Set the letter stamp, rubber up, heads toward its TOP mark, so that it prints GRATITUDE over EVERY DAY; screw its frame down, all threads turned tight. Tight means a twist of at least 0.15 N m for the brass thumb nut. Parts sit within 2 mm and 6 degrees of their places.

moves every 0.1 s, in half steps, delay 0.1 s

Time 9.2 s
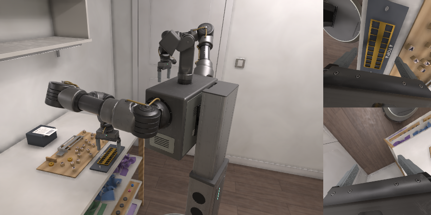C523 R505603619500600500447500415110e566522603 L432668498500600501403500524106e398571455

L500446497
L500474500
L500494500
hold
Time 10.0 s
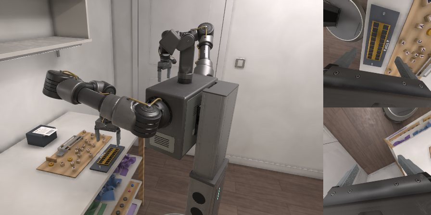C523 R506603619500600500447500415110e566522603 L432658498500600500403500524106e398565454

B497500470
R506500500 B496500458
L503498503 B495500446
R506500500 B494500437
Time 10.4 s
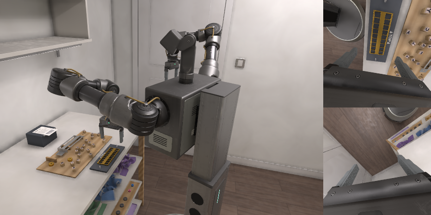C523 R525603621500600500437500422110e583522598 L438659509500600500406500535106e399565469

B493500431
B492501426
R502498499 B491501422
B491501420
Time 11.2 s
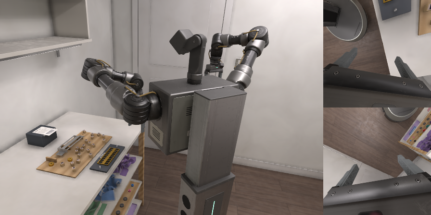C523 R596603606500600500410500456110e638522560 L469658543500600500430500572106e417565523

B494500445
B495500454
R497500500 L496500498 B497500466
R496500501 B498500479
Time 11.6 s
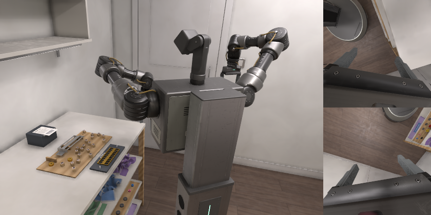C523 R616603595500600500405500469110e652522544 L482658549500600500441500581106e427565537

R494500502
R494498502
hold
L499500498
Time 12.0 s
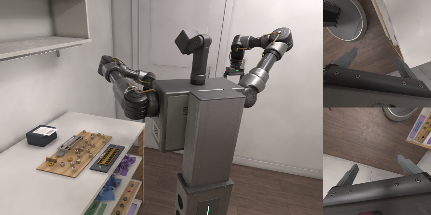C523 R617603594500600500405500470110e653522543 L483658550500600500442500582106e428565539

hold
hold
L500500500
hold
hold
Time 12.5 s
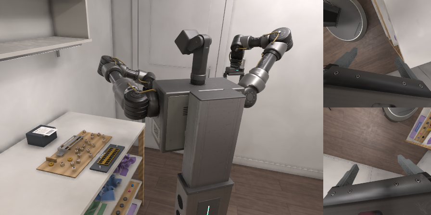C523 R617603594500600500405500470110e652522543 L483658550500600500442500581106e428565539

R500496500 L500496500
R500488500e500488500 L500488500e500488500
R500476500e500474500 L500474500e500474500
R499462498e501462502 L499462498e500462500
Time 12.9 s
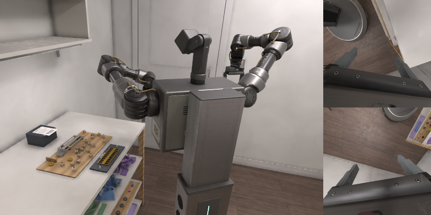C523 R617601594500600500405500470110e652519543 L483656550500600500442500581106e428563538

R500452497e499454498 L499452498e500454500
R500440500e496448495 L500442500e500446497
R500444500e497450497 L500446500e500448497
R500452500e500454500 L500452500e500452500
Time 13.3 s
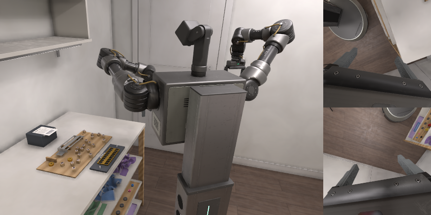C523 R617590594500600500405500470110e652509542 L483645550500600500442500581106e428552538

R500458500e501456502 L499458498e500456500
R500456500e500454500 L500456500e500456500
R500454500e500454500 L502456499e500456500
R499454498e500454500 L502454499e500456500
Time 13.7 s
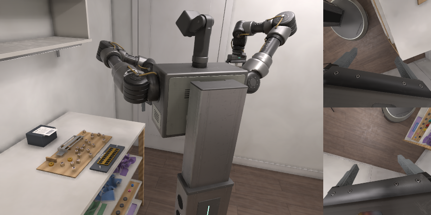C523 R617581594500600500405500470110e652500542 L483636550500600500442500581106e428543538

R499456498e500456500 L499456498e500456500
R500458500e500458500 L499456498e500456500
R500456500e500456500 L500456500e500456500
R500456500e500456500 L500456500e500458500
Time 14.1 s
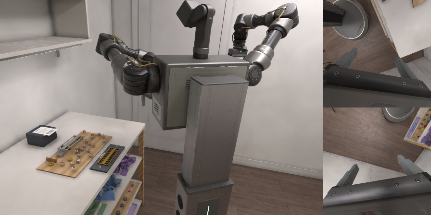C523 R617572594500600500405500470110e652492542 L483627550500600500442500581106e428535538

R500456500e500456500 L500456500e500456500
R500456500e500456500 L500458500e500456500
R500464500e503460503 L500464500e501462502
R500476500e504470505 L500476500e500474503
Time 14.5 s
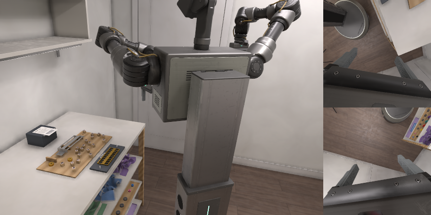C523 R617564594500600500405500470110e652483542 L483619550500600500442500581106e428526538

R500490500
hold
hold
hold
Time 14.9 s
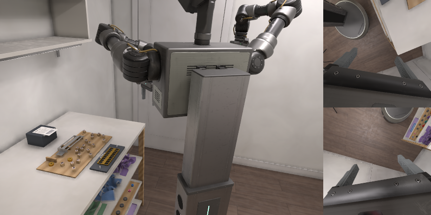C523 R617563594500600500405500470110e652481543 L483618550500600500442500581106e428525539

hold
L497502497500502500460
L489518496500508500460
L475540492500516500460
L457570489500528500460
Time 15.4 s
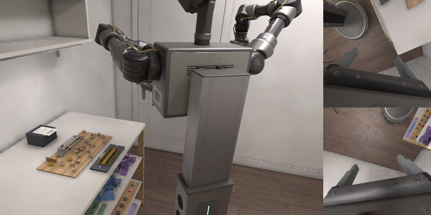C523 R617563594500600500405500470110e652481543 L481620550500600500445500584089e426528538

L440592485500538500460
L426604481500546500460
L415602477500550500460e435572458
Re498498501 L404596474502550499472e429560444
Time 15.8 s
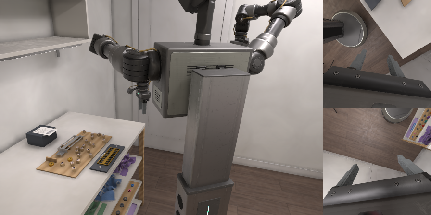C523 R617563594500600500405500470110e652481543 L469639547500600499469501595045e416543533

L396584470502550499500
L386572468501550502500
L379560466501550502500
L375550467500550500500e427530402
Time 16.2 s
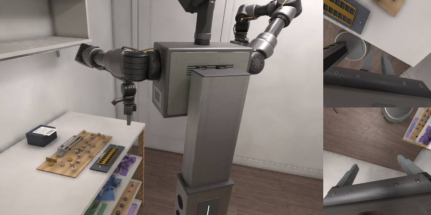C523 R617563594500600500405500470110e652481543 L448655541500600500503500600024e401551518

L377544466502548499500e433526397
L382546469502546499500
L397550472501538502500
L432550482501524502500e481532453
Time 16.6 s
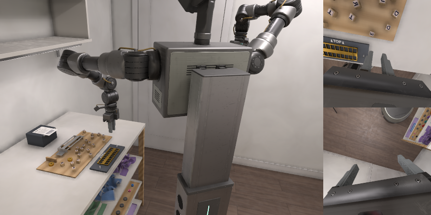C523 R617562594500600500405500470110e652481543 L424665534501600500535500594024e390556500

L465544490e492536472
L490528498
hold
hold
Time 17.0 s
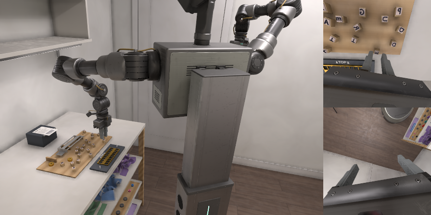C523 R617563594500600500405500470110e652481543 L417672532500600500541500591024e389561497

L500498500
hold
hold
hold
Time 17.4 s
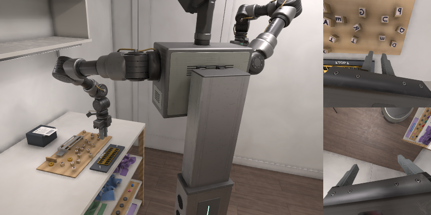C523 R617562594500600500405500470110e652481543 L417672532500600500541500591024e389561497

L497500503500498500500
L479498510500488500500
L460496521500476500500
L448498525500472500500
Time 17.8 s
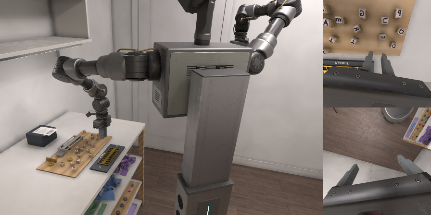C523 R617563594500600500405500470110e652481543 L415672534500600500536500593024e389561496

L453502524500474500500
L469502516500484500500
hold
R502500499
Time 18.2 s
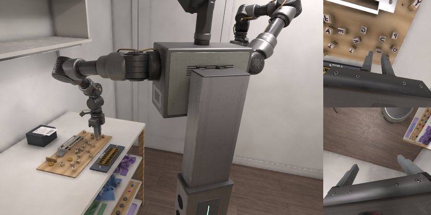C523 R617563594500600500405500470110e652481543 L407672538500600500522500597024e389561496

hold
hold
L496504501
L493508504
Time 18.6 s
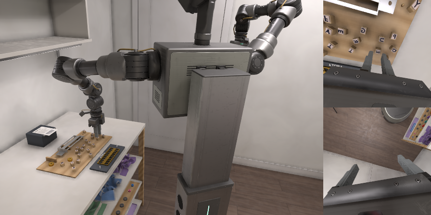C523 R617563594500600500405500470110e652481543 L407672538500600500522500597024e389561496

L495516504
L498522501
L500524500
L500520500
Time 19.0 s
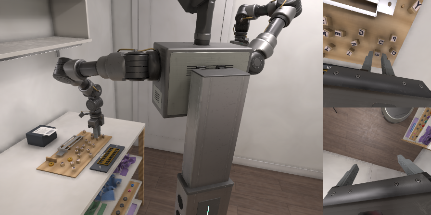C523 R617563594500600500405500470110e652481543 L406676538500600500522500597024e390563497

L500512500
L502508499500500500490
hold
hold
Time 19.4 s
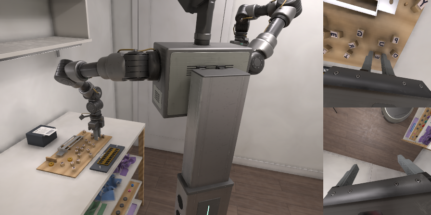C523 R617563594500600500405500470110e652481543 L406678538500600500522500597019e391565498

hold
L500494500
L500470500500500500496
L503446497500494500500
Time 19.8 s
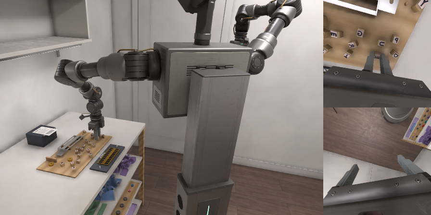C523 R617563594500600500405500470110e652481543 L406676538500600500522500597017e390563497

L523440483500470500500
L546454464500442500500e486482475
L567474449499416498500e489496475
L577488440499400498500e494508481
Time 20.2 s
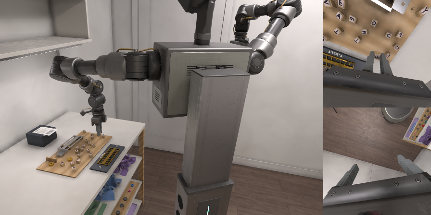C523 R617562594500600500405500470110e652481543 L414666533500600501488499599017e387559492

L582496436499392498500e500520487
L582498439499390498500e503524495
L582502439499392498500e507526505
L580506437499396498500
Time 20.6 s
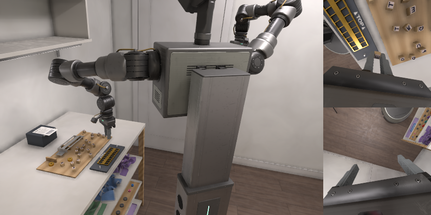C523 R617563594500600500405500470110e652481543 L430666520500600500424500565017e387563491

L568512448500416500500
L551518462500440500500
L529520478499466498500
L509518492
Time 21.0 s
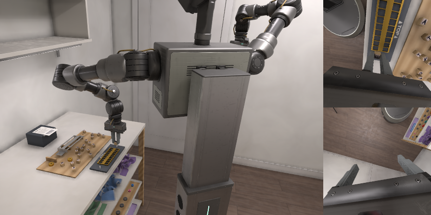C523 R617563594500600500405500470110e652481543 L441669512500600500403500525017e390570493

L500514500
L500510500
hold
hold
